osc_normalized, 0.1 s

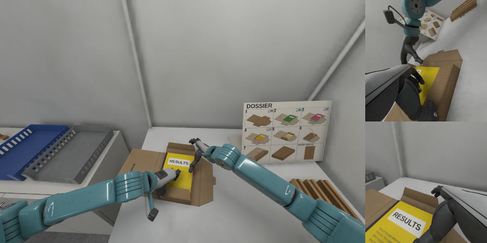R 510 -27 899, 1 61 -80, 100 -7 -4, 96, tips 15 -36 106, 21 130 107, 4 131 108. L 379 54 877, 7 -6 -100, -76 65 -9, 30, tips 16 -16 107, 16 -78 108, 6 -43 74. Base. Camera 138 1 1421, 77 1 -64, 1 -100 0

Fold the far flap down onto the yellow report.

[0.000, 0.000, 0.000, 0.000, 0.000, 0.000, -1.00, 0.000, 0.000, 0.000, 0.000, 0.000, 0.000, 0.000, 0.000, 0.000, 0.000, 0.000, 0.000, 0.000, 0.000, 0.000, 0.34, 0.000, 0.000, 0.000, 0.000, 0.000, 0.000, 0.000, 0.000, 0.000, 0.000, 0.000, 0.000]
